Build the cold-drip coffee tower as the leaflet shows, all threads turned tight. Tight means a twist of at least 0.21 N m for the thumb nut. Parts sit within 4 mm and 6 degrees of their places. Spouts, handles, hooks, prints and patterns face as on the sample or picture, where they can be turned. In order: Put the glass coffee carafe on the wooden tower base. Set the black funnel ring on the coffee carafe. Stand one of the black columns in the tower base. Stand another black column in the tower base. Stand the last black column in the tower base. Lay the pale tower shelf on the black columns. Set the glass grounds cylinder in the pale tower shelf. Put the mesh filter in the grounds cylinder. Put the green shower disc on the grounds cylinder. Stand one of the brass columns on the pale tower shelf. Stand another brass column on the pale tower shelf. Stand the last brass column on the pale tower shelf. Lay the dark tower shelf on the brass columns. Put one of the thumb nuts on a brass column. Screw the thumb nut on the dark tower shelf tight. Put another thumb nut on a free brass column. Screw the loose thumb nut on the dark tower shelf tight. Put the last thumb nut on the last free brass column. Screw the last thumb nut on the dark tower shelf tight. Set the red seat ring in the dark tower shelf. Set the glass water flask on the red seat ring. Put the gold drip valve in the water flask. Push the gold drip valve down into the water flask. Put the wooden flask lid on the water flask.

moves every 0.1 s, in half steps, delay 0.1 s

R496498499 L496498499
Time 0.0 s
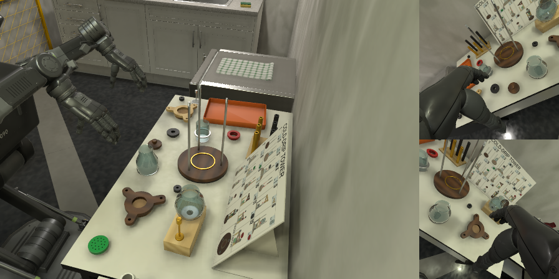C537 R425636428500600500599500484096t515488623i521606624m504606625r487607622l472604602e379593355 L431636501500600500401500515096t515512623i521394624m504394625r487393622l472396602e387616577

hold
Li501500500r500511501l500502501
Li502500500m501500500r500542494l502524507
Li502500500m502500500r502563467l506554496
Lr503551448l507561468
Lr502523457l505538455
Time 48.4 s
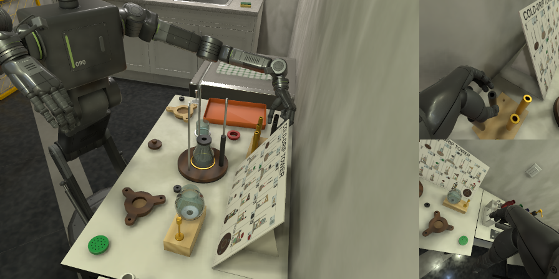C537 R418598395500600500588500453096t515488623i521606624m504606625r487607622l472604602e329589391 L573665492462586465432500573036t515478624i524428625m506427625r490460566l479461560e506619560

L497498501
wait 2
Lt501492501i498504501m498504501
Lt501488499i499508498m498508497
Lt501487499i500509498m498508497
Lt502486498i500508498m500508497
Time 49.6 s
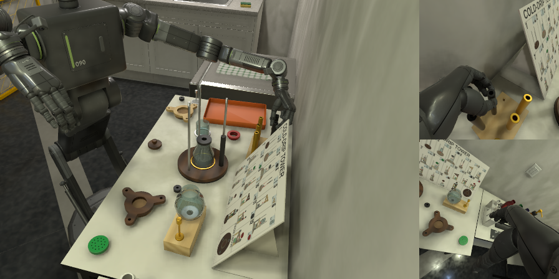C537 R417598395500600500588500453096t515488623i521606624m504606625r487607622l472604602e329589391 L573666492462586465431500573011t516464625i523437624m504439622r490460566l479461560e506619560

hold
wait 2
L497480501
L497460501
L497438501
L494422500
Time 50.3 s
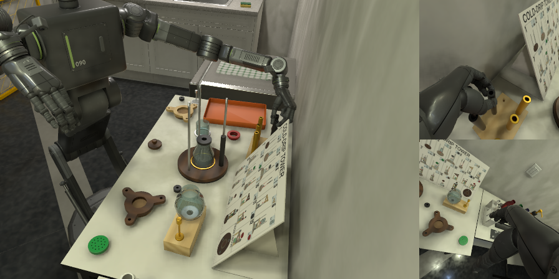C537 R418598395500600500588500453096t515488623i521606624m504606625r487607622l472604602e329589391 L573661492462586465431500573011t516463625i523437624m504438622r490460566l479461560e507617562

L485406501499502497500
L477398500499504497500
L464398499501506498500
L453400500503508497500e501462537
L441406499504510495500
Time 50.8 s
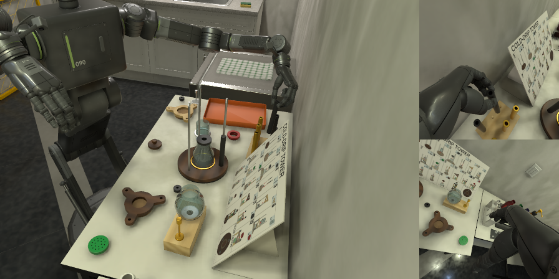C537 R417598395500600500588500453096t515488623i521606624m504606625r487607622l472604602e329589391 L568636492463587466434501575011t516463625i523437624m504438622r490460566l479461560e507609571

L430416500504510495500
L423420499501510496500
L422420499501510496500
L420420498502508494500
L420422496504506495500
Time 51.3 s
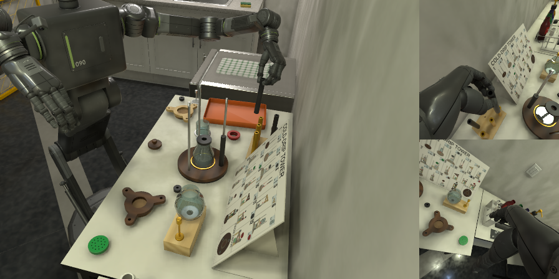C537 R417598395500600500588500453096t515488623i521606624m504606625r487607622l472604602e329589391 L550615492465589472440502580011t516463625i523437624m504438622r490460566l479461560e506602580

L419426494503504497500
L418428491501504496500
L412436489501502496500
L406444489
L404452488503500499500
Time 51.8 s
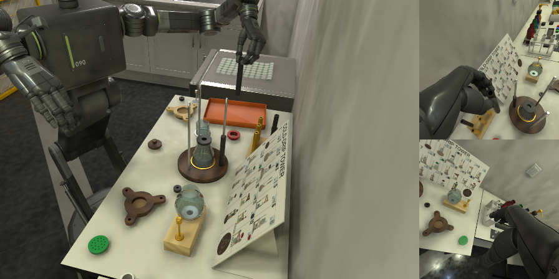C537 R417598395500600500588500453096t515488623i521606624m504606625r487607622l472604602e329589391 L528597490468592475442502582011t516463625i523437624m504438622r490460566l479461560e506597582

L404456490501500498500
L404462490501500498500
L408466489501498498500
L426476492e506482483
L450488497501500498500e503484492
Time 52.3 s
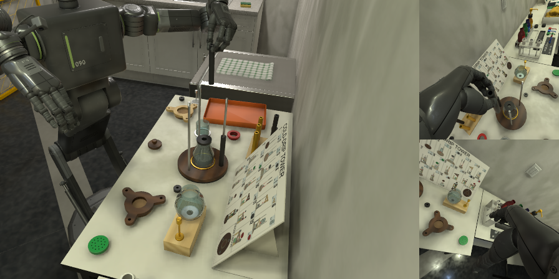C537 R417598395500600500588500453096t515488623i521606624m504606625r487607622l472604602e329589391 L503587487471592475441503581011t516463625i523437624m504438622r490460566l479461560e507593579

L475496499e501494496
hold
hold
hold
hold
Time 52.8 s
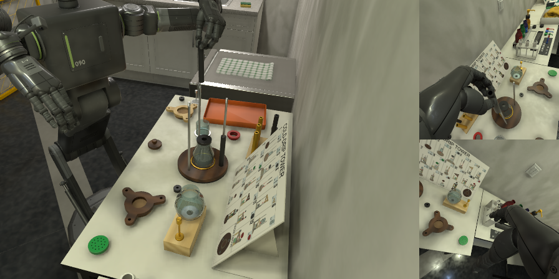C537 R417598395500600500588500453096t515488623i521606624m504606625r487607622l472604602e329589391 L499587486471593476441503581011t516463625i523437624m504438622r490460566l479461560e507592579

hold
L500498500499500502500
L501498498499500504500
L501498498497500508500
hold
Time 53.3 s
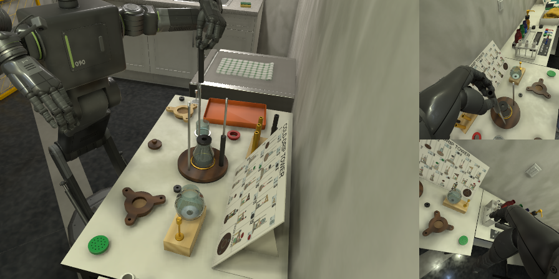C537 R417598395500600500588500453096t515488623i521606624m504606625r487607622l472604602e329589391 L499587486469592475441502581011t516463625i523437624m504438622r490460566l479461560e507593579

L500500500
L500502500
L497504501
L497506501
L499508502
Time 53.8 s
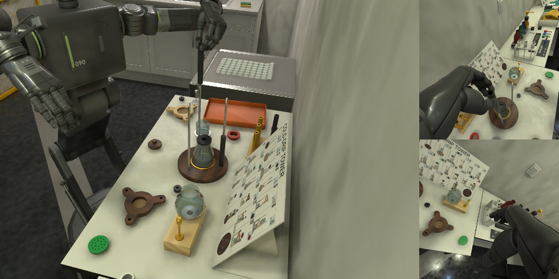C537 R417598395500600500588500453096t515488623i521606624m504606625r487607622l472604602e329589391 L499588485468591475441502581011t516463625i523437624m504438622r490460566l479461560e507593580

L499510502
L499508502
L500508500
L500506500
L497504501
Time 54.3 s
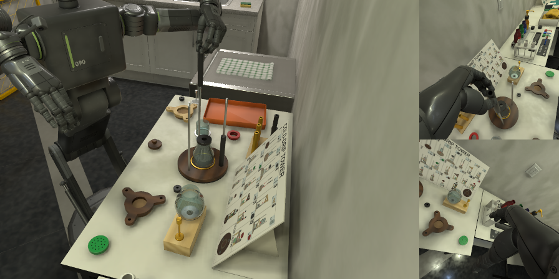C537 R417598395500600500588500453096t515488623i521606624m504606625r487607622l472604602e329589391 L499591486468591475441502581011t516463625i523437624m504438622r490460566l479461560e506594581

hold
hold
L500498500
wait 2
L499514502
L499532502
L499554502
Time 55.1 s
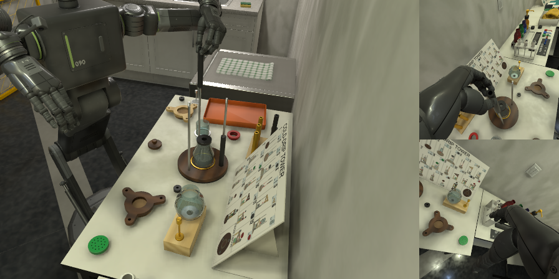C537 R417598395500600500588500453096t515488623i521606624m504606625r487607622l472604602e329589391 L499593486468591475441502581011t516463625i523437624m504438622r490460566l479461560e506595583

L497570501
L499582502
L499584502
L499588502
L498588499
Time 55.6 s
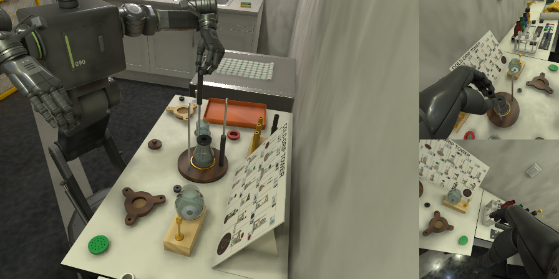C537 R417598395500600500588500453096t515488623i521606624m504606625r487607622l472604602e329589391 L499613486468591475441502581011t516463625i523437624m504438622r490460566l479461560e500599592

L498588499
L499586502
L499586502
L499588502
L500590500
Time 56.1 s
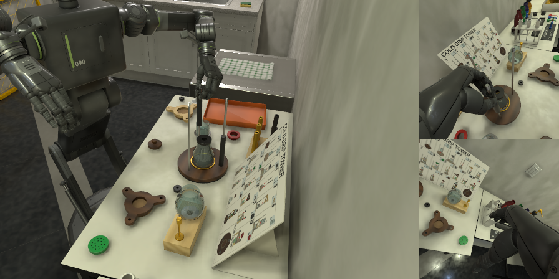C537 R417598395500600500588500453096t515488623i521606624m504606625r487607622l472604602e329589391 L499636486468591475441502581011t516463625i523437624m504438622r490460566l479461560e497602597

L500588500
L499582502
L499574502
L498560499500500500500e500516494
L500540500
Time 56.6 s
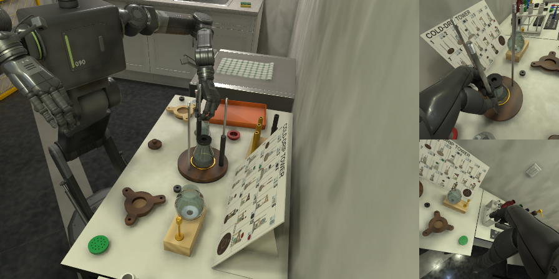C537 R417598395500600500588500453096t515488623i521606624m504606625r487607622l472604602e329589391 L499659486468591475441502581011t516463625i523437624m504438622r490460566l479461560e496608596

L499518502
hold
hold
Lt498502499i500496499m500496499
Lt499506499
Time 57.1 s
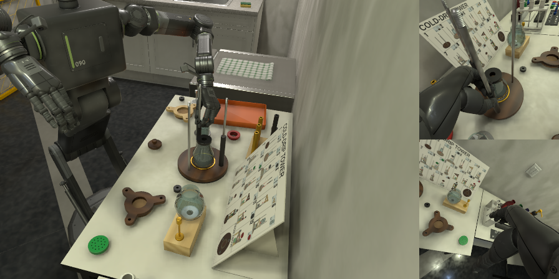C537 R417598395500600500588500453096t515488623i521606624m504606625r487607622l472604602e329589391 L499662486468591475441502581012t516463625i523436623m504437622r490460566l479461560e496608596

Lt500505498i499496499m501496499
L500498500t500508500i499496500m501496499
Lt498507500i500492501m500493501
Lt498504501i500496501m499493502
Li499499501m499497502
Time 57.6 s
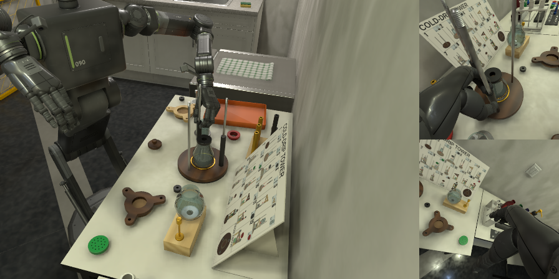C537 R417598395500600500588500453096t515488623i521606624m504606625r487607622l472604602e329589391 L499662486468591475441502581030t514473624i522427623m504428622r490460566l479461560e496608596

Lm500500502
Li499501501m500500502
Li500500501
Li500499501m500499502
Li500498501m500499501
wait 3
L501500498
hold
hold
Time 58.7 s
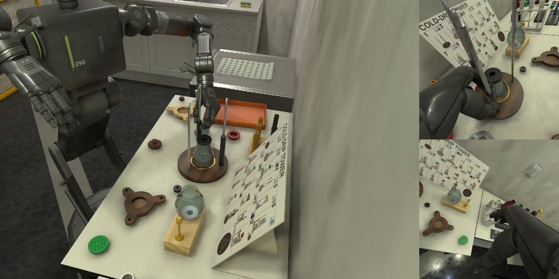C537 R417598395500600500588500453096t515488623i521606624m504606625r487607622l472604602e329589391 L499662485468591475441502581032t513473624i521426626m504426625r490460566l479461560e496609596

hold
L499482502t502506500i503502500m503501500
L501466503
L508458503m502501500
L518462504499498502500
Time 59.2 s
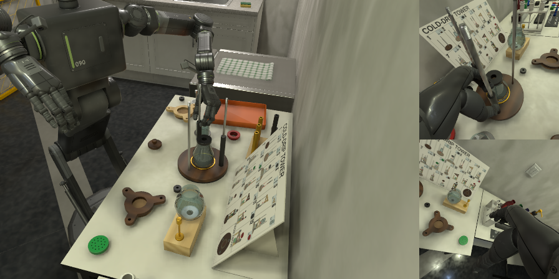C537 R417598395500600500588500453096t515488623i521606624m504606625r487607622l472604602e329589391 L500657486468591475441502581036t515478624i524427626m507427625r490460566l479461560e496606596

L543472511499492504500
L570480517499488504500
L591486525499486504500
L598490528497484503500
L604490530496480505500
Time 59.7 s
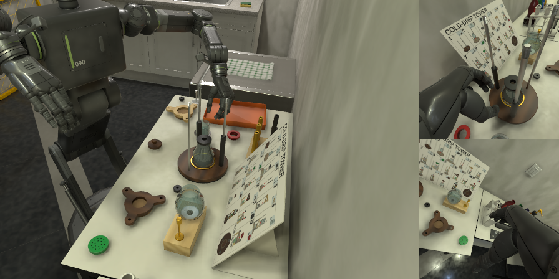C537 R417598395500600500588500453096t515488623i521606624m504606625r487607622l472604602e329589391 L518652491468590470433501575036t515478624i524428626m507427625r490460566l479461560e496602599

L602492529496478505500
L599494526494476504500
L601494527494474504500
L601494527494476504500
L603496527494478504500
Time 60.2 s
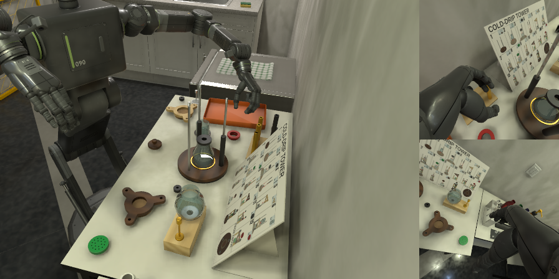C537 R417598395500600500588500453096t515488623i521606624m504606625r487607622l472604602e329589391 L545651498471586459419500559036t515478624i524428626m507427625r490460566l479461560e496603597

L604502525494480504500
L601508527494482504500
L598512523492482504500e516524461
L588516522492482504500e517522459
L567518516495486502500
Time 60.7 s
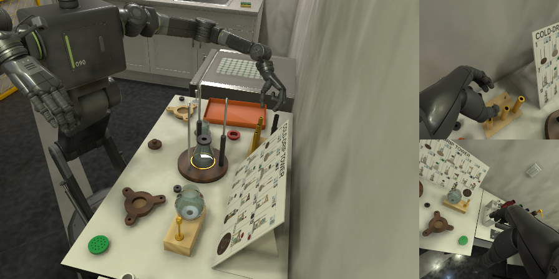C537 R417598395500600500588500453096t515488623i521606624m504606625r487607622l472604602e329589391 L571653504474582449411500545036t515478624i524428626m507427625r490460566l479461560e501610588

L543516511497490501500
L519506505
L504502501
hold
L497498501
hold
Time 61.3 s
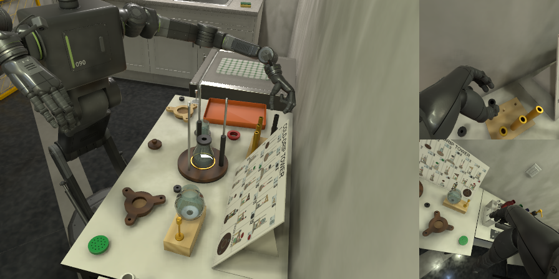C537 R417598395500600500588500453096t515488623i521606624m504606625r487607622l472604602e329589391 L577656505476581447409500541036t515478624i524428626m507427625r490460566l479461560e502612584

hold
hold
L497496501
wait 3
L498508499
L496520499498500499500
L496532499
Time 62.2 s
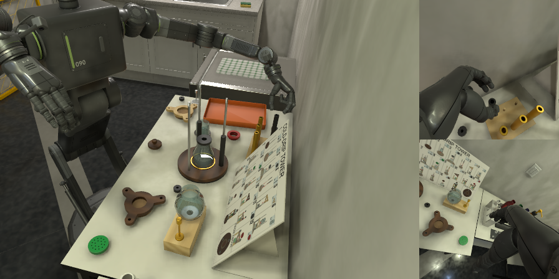C537 R417598395500600500588500453096t515488623i521606624m504606625r487607622l472604602e329589391 L577658505476581446409500541036t515478624i524428626m507427625r490460566l479461560e502613584

L498536499
L498534499
L498524499
L498512499
hold
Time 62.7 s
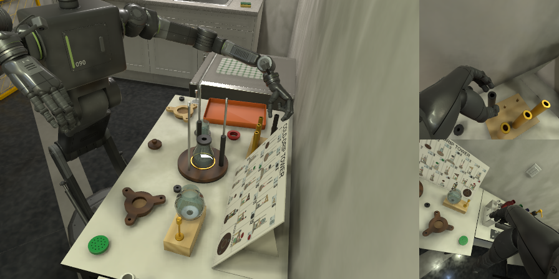C537 R417598395500600500588500453096t515488623i521606624m504606625r487607622l472604602e329589391 L577665505476581446409500541036t515478624i524428626m507427625r490460566l479461560e501617582

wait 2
Lt500492501i498504501m498504501
Lt501488499i498508498m498508497
Lt501487499i499509498m498508497
Lt502486498i500509498m499508497
Lt502487498i500508498m500508497
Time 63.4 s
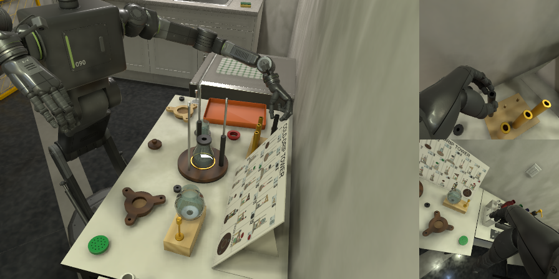C537 R417598395500600500588500453096t515488623i521606624m504606625r487607622l472604602e329589391 L577665505476581446409500541016t516467624i522436624m504435623r490460566l479461560e501617582

Lt502486497i499508498m500508497
Lt501484495m501508496
Lt500483495
Lt499483494
hold
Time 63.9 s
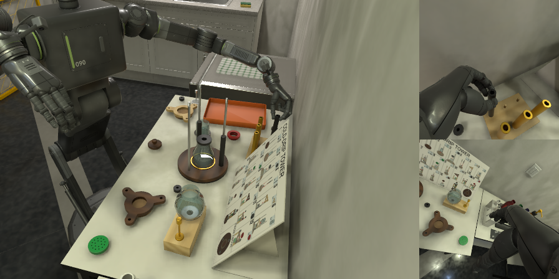C537 R417598395500600500588500453096t515488623i521606624m504606625r487607622l472604602e329589391 L577665505476581446409500541012t517464625i523436625m505439622r490460566l479461560e501617582

hold
L497480501
L497462501
L496440499
L492424497
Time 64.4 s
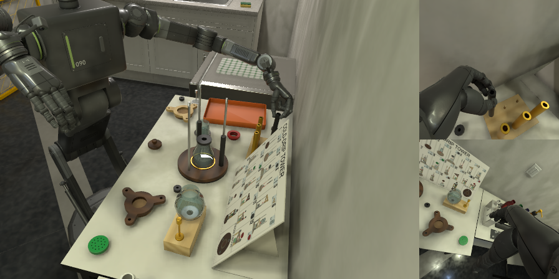C537 R418598395500600500588500453096t515488623i521606624m504606625r487607622l472604602e329589391 L577661505476581446409500541012t516463625i523436625m505438622r490460566l479461560e501614584

L486408493
L474400488501500498500
L461402479e497456526
L450406475503500499500
L441416470503502499500
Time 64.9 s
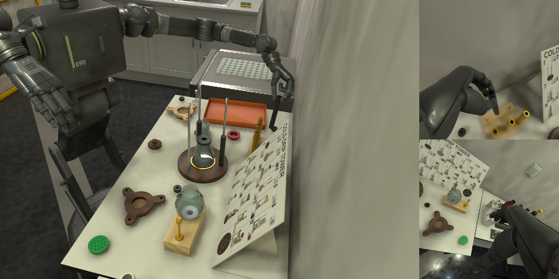C537 R417598395500600500588500453096t515488623i521606624m504606625r487607622l472604602e329589391 L571637502477581447409501541011t516463625i523436625m505438622r490460566l479461560e501604590

L434426465503502497500
L427430460503500497500
L423432459505500498500
L423438459505502498500
L422442456505502498500
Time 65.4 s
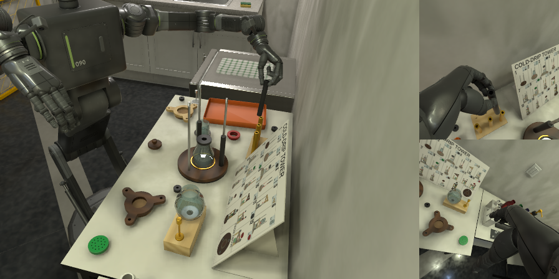C537 R417598395500600500588500453096t515488623i521606624m504606625r487607622l472604602e329589391 L553619492479584450409502541011t516463625i523436625m505438622r490460566l479461560e501599591

L421444454505502498500
L421442454503502497500
L420442456503502497500
L420444456505502498500
L419446455e523484443
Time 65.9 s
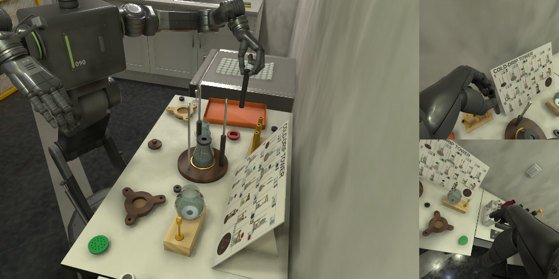C537 R417598395500600500588500453096t515488623i521606624m504606625r487607622l472604602e329589391 L533604481481587454409503542011t516463625i523436625m505438622r490460566l479461560e506598582

L418450457503502499500e521480442
L416454456503502497500
L415462454
L412464448503500499500
L414468449503498499500
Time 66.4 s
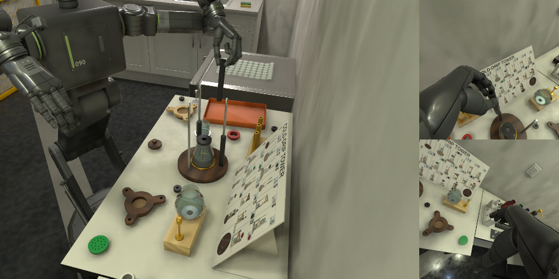C537 R417598395500600500588500453096t515488623i521606624m504606625r487607622l472604602e329589391 L512593468483588456410503543011t516463624i523436625m505438622r490460566l479461560e511593563

L412470448503498497500
L419474453503498497500
L438484466e498472431
L457492478e495480456
L478496490502500501500e499488480
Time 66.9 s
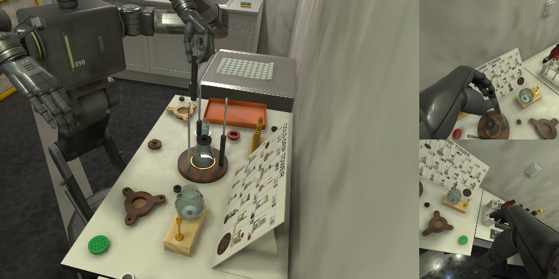C537 R417598394500600500588500453096t515488623i521606624m504606625r487607622l472604602e329589391 L492587456485590458409504541011t516463624i523436625m505438622r490460566l479461560e512587544

Le500494494
L500498504500500500500
hold
hold
hold
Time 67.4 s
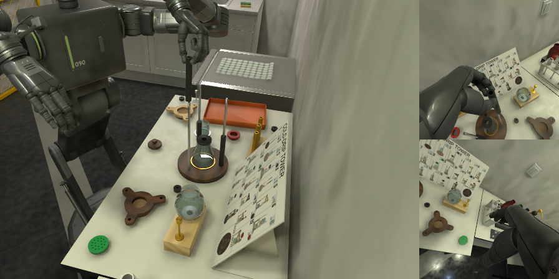C537 R417598394500600500588500453096t515488623i521606624m504606625r487607622l472604602e329589391 L491587455485590459409504541011t516463624i523436625m505438622r490460566l479461560e512586543

hold
L500500504
hold
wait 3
L497496501503500497500
hold
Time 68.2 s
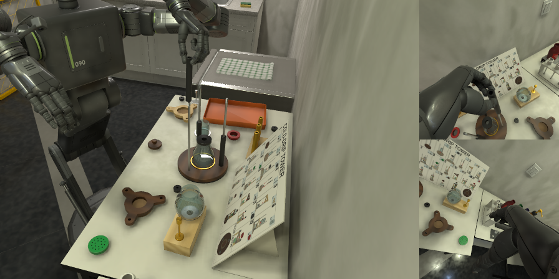C537 R417598395500600500588500453096t515488623i521606624m504606625r487607622l472604602e329589391 L491587455485590459409504541011t516463624i523436625m505438622r490460566l479461560e512585542

L497498501503500499500e499490497
L499502504e499486508
L500504504e500486513
L500508504e499494508
L499508504
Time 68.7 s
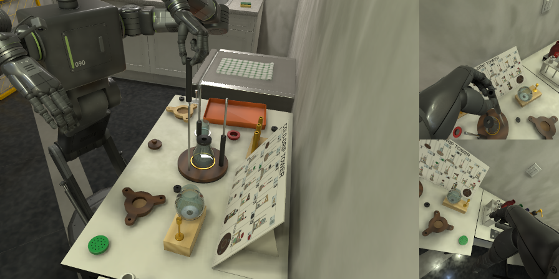C537 R417598394500600500588500453096t515488623i521606624m504606625r487607622l472604602e329589391 L491588455486591461409504541011t516463624i523436625m505438622r490460566l479461560e512583544

L499512504
L499510502
L499506502
hold
hold
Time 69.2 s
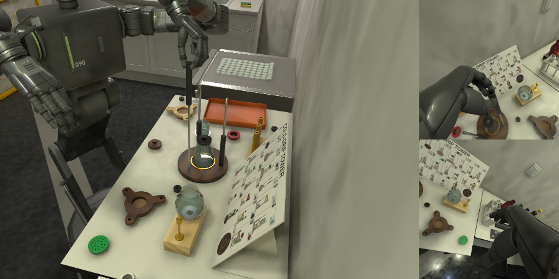C537 R417598394500600500588500453096t515488623i521606624m504606625r487607622l472604602e329589391 L490591455486591461409504541011t516463624i523436625m505438622r490460566l479461560e512584544

hold
L499514502
L501532503
L500554504
L500570504
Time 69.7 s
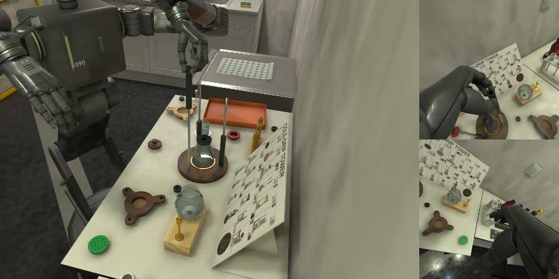C537 R417598394500600500588500453096t515488623i521606624m504606625r487607622l472604602e329589391 L491597455486591461409504541011t516463624i523436625m505438622r490460566l479461560e512588546

L499582504
L499586504
L499586502e497540520
L499586502
L499588502
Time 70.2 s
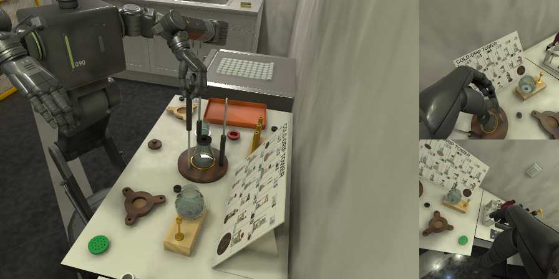C537 R417598395500600500588500453096t515488623i521606624m504606625r487607622l472604602e329589391 L491620455486591461409504541011t516463624i523436625m505438622r490460566l479461560e512600551

L499588504
L499586504
L499588504e490540516
L499588502e491536514
L499586502
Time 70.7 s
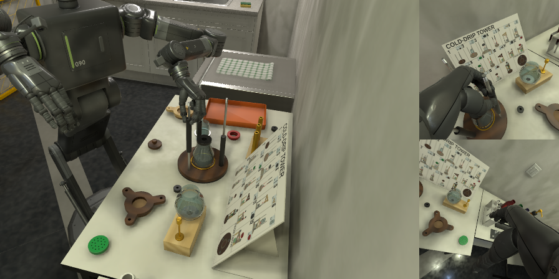C537 R417598395500600500588500453096t515488623i521606624m504606625r487607622l472604602e329589391 L490644455486591461409504541011t515463624i523436625m505438622r490460566l479461560e509611555

L501582503
L499576504
L499558502
L499538502
L499518502
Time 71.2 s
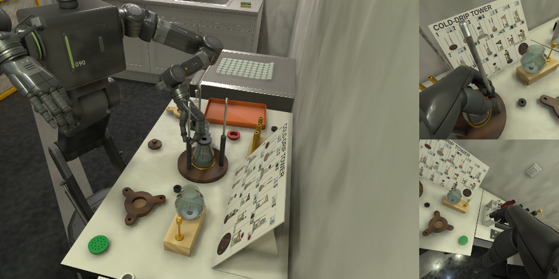C537 R417598395500600500588500453096t515488623i521606624m504606625r487607622l472604602e329589391 L491661455486591461409504541011t515463624i523436625m505438622r490460566l479461560e506620558

hold
hold
Lt498504499i500496499m500496499
Lt498507499m501496499
Lt499506499i499496499m501496499
Lt499510500i499494500m501496499
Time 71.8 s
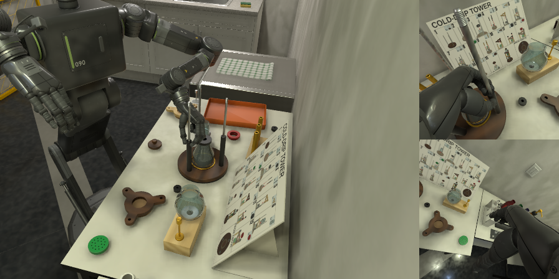C537 R417598395500600500588500453096t515488623i521606624m504606625r487607622l472604602e329589391 L490662455486591461409504541018t514467624i523433624m505435621r490460566l479461560e506620558

Lt499505500i499492501m499493502
Lt499502501i499494502m499492503
Li500498501m499495502
Li500500501m499497502
hold
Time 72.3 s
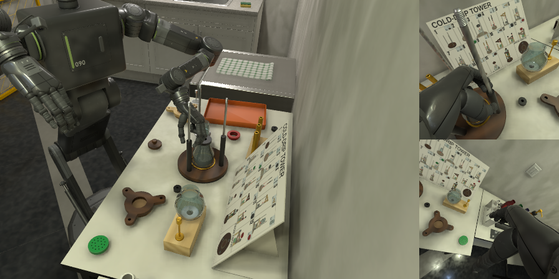C537 R417598395500600500588500453096t515488623i521606624m504606625r487607622l472604602e329589391 L490662455486591461409504541032t513472624i522425625m505427623r490460566l479461560e506620558

hold
L501482503t502505500i502504500m502503501e505486498
L501460503
L501438503
L505424504502502501500
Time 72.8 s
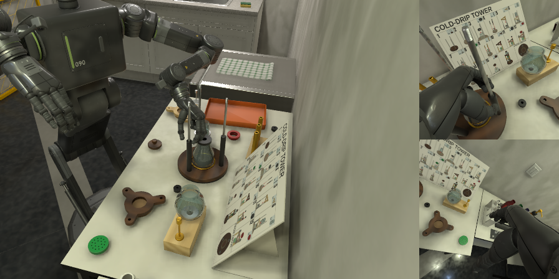C537 R417598395500600500588500453096t515488623i521606624m504606625r487607622l472604602e329589391 L491655456486591461409504541033t515477624i523429626m506428625r490460566l479461560e508617557

L513406511503508499500
L523396517503514499500e513438522
L535396528505520498500e511432540
L544404536505528498500e504432559
L550416544506534496500e496444569
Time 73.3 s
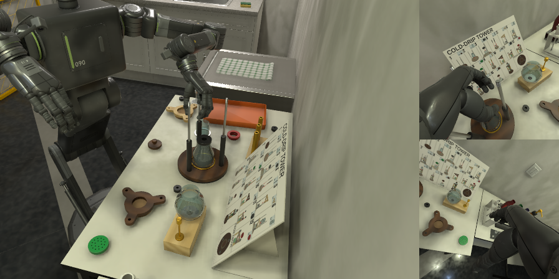C537 R417598394500600500588500453096t515488623i521606624m504606625r487607622l472604602e329589391 L497630461483593467416504554034t515477624i523429626m506429625r490460566l479461560e510601565

L554428550508536496500
L553442552508536496500
L551450553507538494500
L545458557507538494500
L537464561507538494500
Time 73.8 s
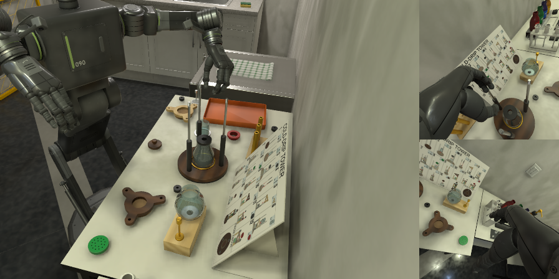C537 R417598395500600500588500453096t515488623i521606624m504606625r487607622l472604602e329589391 L511615475478595479439503579034t515477624i523429626m506429625r490460566l479461560e507594580

L529470566507538492500
L522474574505538491500
L511480581505538491500
L500486585505538491500
L488494591503538491500
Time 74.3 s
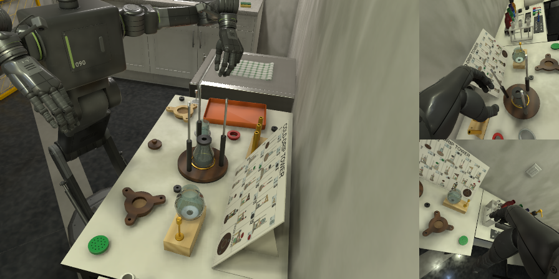C537 R417598395500600500588500453096t515488623i521606624m504606625r487607622l472604602e329589391 L516610495480598491469502595034t515477624i523429626m506429625r490460566l479461560e501591593

L477502596503536491500
L467516596503538491500
L462526597503538492500
L462540592503538492500
L463550584503538492500
